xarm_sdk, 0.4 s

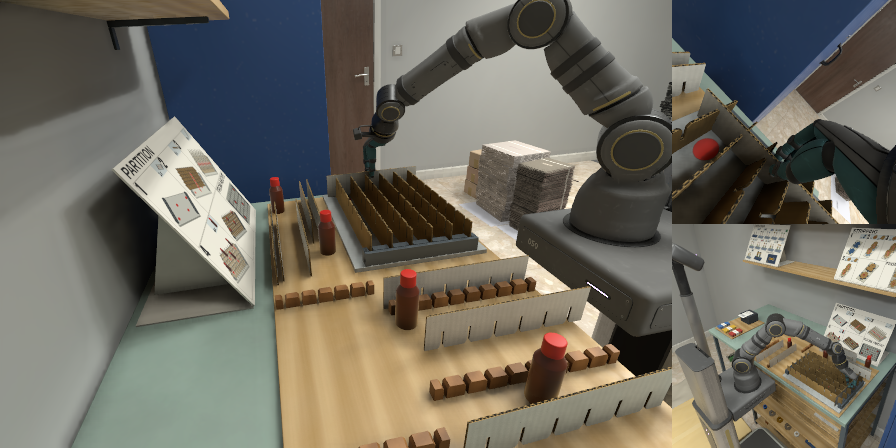R 402 -416 81, 2 4 -100, 2 -100 -4, 0, tips 13 33 105, 18 44 105, 3 44 104. Base. Camera 662 514 402, -15 -89 -44, -98 19 -5
arm.set_servo_cartesian([401.5, -415.8, 81.5, -177.9, -1.2, 1.3])
arm.set_gripper_position(0)
arm.move_thumb(13.1, 33.3, 105.1)
arm.move_index(18.4, 44.1, 105.2)
arm.move_middle(3.0, 44.2, 104.2)
base.move(0.0, 0.0, 0.0)

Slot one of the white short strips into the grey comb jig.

arm.set_servo_cartesian([401.3, -415.9, 73.2, -178.0, -1.3, 1.2])
arm.move_thumb(13.1, 40.6, 102.3)
arm.move_index(17.3, 39.8, 103.0)
arm.move_middle(3.7, 42.2, 103.1)
base.move(0.1, 0.1, 0.0)
